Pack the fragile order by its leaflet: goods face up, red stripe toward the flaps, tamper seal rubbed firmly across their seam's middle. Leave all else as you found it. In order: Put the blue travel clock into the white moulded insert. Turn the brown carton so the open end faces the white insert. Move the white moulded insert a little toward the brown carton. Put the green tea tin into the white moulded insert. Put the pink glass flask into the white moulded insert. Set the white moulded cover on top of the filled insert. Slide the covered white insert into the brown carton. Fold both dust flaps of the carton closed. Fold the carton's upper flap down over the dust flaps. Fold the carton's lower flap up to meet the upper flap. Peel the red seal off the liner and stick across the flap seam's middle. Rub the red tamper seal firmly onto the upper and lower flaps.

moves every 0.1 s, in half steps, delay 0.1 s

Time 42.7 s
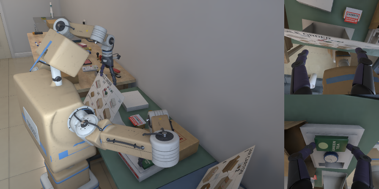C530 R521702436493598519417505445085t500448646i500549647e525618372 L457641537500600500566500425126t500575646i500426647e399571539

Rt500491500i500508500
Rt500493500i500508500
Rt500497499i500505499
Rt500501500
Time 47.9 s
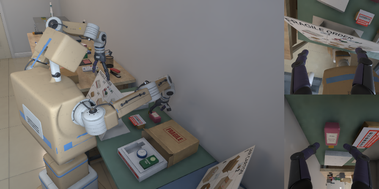C530 R536697540479591537413500452065t500459646i500541647e515622467 L444641550500600500573500432126t500575646i500426647e386571546

hold
R497498497
R497510494t500501500i500499500
R499532493
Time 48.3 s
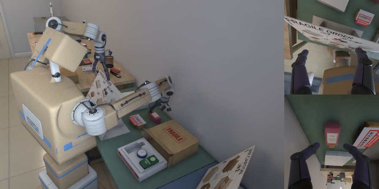C530 R536697540480591537412500452065t500459646i500541647e516622466 L444641550500600500573500432126t500575646i500426647e386571546

R500546492
R497546494
R496532496
hold
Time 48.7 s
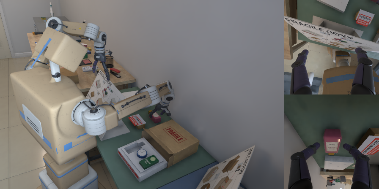C530 R536706539480591537412500452064t500460646i500540647e516627467 L444641550500600500573500432126t500575646i500426647e386571546

hold
hold
R496498496t500512500i500488500
hold
Rt500512500i500488500
